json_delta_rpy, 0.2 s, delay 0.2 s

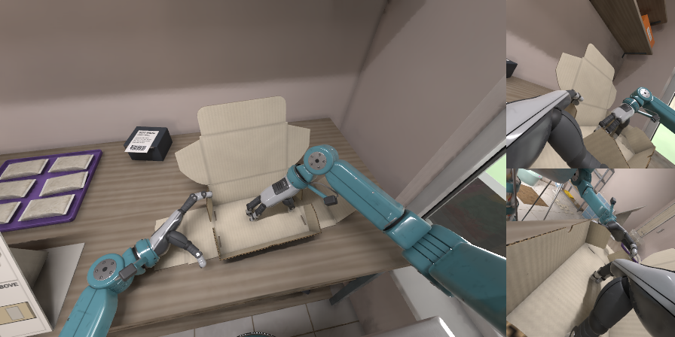R 448 -130 15, 6 3 -100, -4 100 3, 96, tips 15 -13 122, 21 105 124, 4 106 125. L 404 36 76, -14 -97 -22, -96 19 -23, 96, tips 16 36 106, 21 -129 107, 5 -131 108. Base. Head -11 48. Camera 145 -15 557, 66 -13 -74, -20 -98 0

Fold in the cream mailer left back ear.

{"right": {"grip": 0.92}, "left": {"position": {"x": -3.5, "y": -0.8, "z": -1.8}, "rotation": {"roll": 0.1, "pitch": -0.1, "yaw": 0.7}}}
